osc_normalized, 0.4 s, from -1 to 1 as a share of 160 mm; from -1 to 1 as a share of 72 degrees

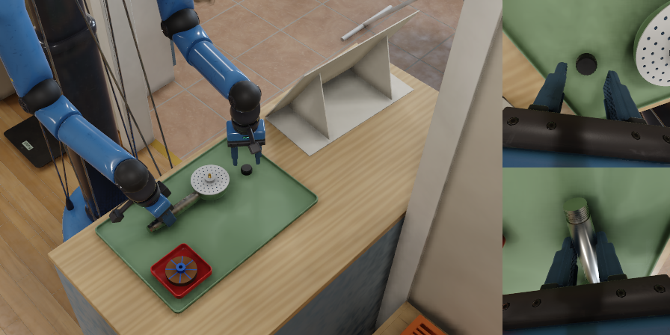R 446 -119 24, 0 31 -95, -100 -1 0, 27. L 466 141 55, 0 0 -100, -64 -77 0, 48. Base. Camera 1335 -650 1379, -48 44 -76, 69 72 -1

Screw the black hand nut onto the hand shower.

[0.000, 0.000, 0.000, 0.000, 0.000, 0.000, 0.99, 0.004, -0.004, -0.202, 0.000, 0.000, 0.000, 0.14, 0.000, 0.000, 0.000]
